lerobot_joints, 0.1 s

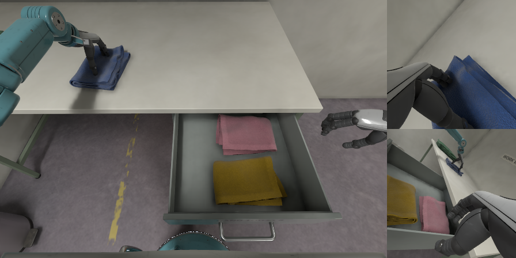R joints 42 97 -56 107 148 -39 -86, 417 -382 840, 13 20 -97, 52 82 24, 50, tips 15 15 125, 21 79 125, 4 80 125. L joints 83 27 -54 34 60 -53 -4, 748 345 828, 0 1 -100, -100 9 0, 92, tips 15 7 124, 21 -100 125, 4 -101 125. Torso joints 215. Base. Head 0 57. Camera 177 0 1254, 54 0 -84, 0 -100 0
{"right_j1.pos": 41.6, "right_j2.pos": 96.9, "right_j3.pos": -55.9, "right_j4.pos": 107.2, "right_j5.pos": 148.2, "right_j6.pos": -39.2, "right_j7.pos": -85.6, "right_grip.pos": 52, "right_thumb_x.pos": 15.4, "right_thumb_y.pos": 14.6, "right_thumb_z.pos": 124.8, "right_index_x.pos": 21.0, "right_index_y.pos": 78.8, "right_index_z.pos": 125.4, "right_middle_x.pos": 4.3, "right_middle_y.pos": 79.6, "right_middle_z.pos": 125.3, "left_j1.pos": 83.0, "left_j2.pos": 26.6, "left_j3.pos": -53.7, "left_j4.pos": 34.5, "left_j5.pos": 60.0, "left_j6.pos": -53.3, "left_j7.pos": -3.7, "left_grip.pos": 96, "left_thumb_x.pos": 14.9, "left_thumb_y.pos": 6.8, "left_thumb_z.pos": 124.2, "left_index_x.pos": 21.2, "left_index_y.pos": -100.4, "left_index_z.pos": 125.4, "left_middle_x.pos": 4.2, "left_middle_y.pos": -100.9, "left_middle_z.pos": 124.7, "t1.pos": 214.6, "forward.pos": 0.0, "left.pos": 0.0, "turn_left.pos": 0.0, "pan.pos": 0.0, "tilt.pos": 57.2}

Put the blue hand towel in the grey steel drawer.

{"right_j1.pos": 41.6, "right_j2.pos": 96.9, "right_j3.pos": -55.9, "right_j4.pos": 107.2, "right_j5.pos": 148.1, "right_j6.pos": -39.2, "right_j7.pos": -85.6, "right_grip.pos": 52, "right_thumb_x.pos": 15.5, "right_thumb_y.pos": 14.3, "right_thumb_z.pos": 124.8, "right_index_x.pos": 21.0, "right_index_y.pos": 79.0, "right_index_z.pos": 125.4, "right_middle_x.pos": 4.3, "right_middle_y.pos": 79.8, "right_middle_z.pos": 125.4, "left_j1.pos": 82.2, "left_j2.pos": 26.5, "left_j3.pos": -54.3, "left_j4.pos": 37.7, "left_j5.pos": 58.2, "left_j6.pos": -54.0, "left_j7.pos": 0.1, "left_grip.pos": 96, "left_thumb_x.pos": 14.7, "left_thumb_y.pos": 6.6, "left_thumb_z.pos": 124.5, "left_index_x.pos": 21.2, "left_index_y.pos": -99.5, "left_index_z.pos": 125.6, "left_middle_x.pos": 4.8, "left_middle_y.pos": -100.9, "left_middle_z.pos": 124.6, "t1.pos": 214.6, "forward.pos": 0.0, "left.pos": 0.2, "turn_left.pos": 0.0, "pan.pos": 0.0, "tilt.pos": 57.2}
